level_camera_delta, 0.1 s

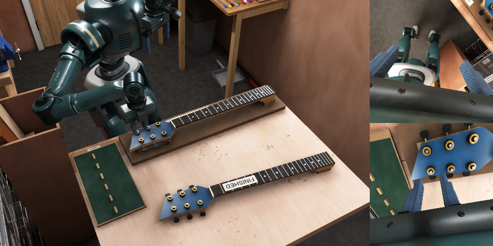R -158 953 892, 1 100 0, 87 -1 49, 30. L -105 791 1193, 0 100 0, -55 0 -83, 110. Base. Camera 2036, 0 72 70, 100 0 0

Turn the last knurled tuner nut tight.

R508469507500500500535 L500500500 B500500500
